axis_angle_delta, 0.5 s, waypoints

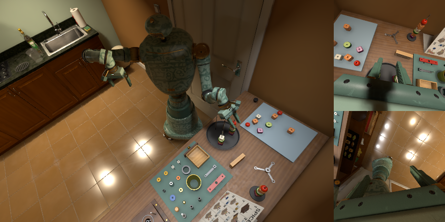R 365 -241 1280, 0 0 -100, 0 -100 0, 110. L 496 455 1075, 44 50 -75, 76 -65 0, 37. Base. Camera 1042 301 1980, -55 -24 -80, -16 97 -19

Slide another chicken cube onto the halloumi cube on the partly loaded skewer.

right position: 0.0 0.0 0.0
left position: -9.2 12.8 -10.1; rotation: -0.01 0.01 -1.00 19.8
base: 0.0 0.0 0.0
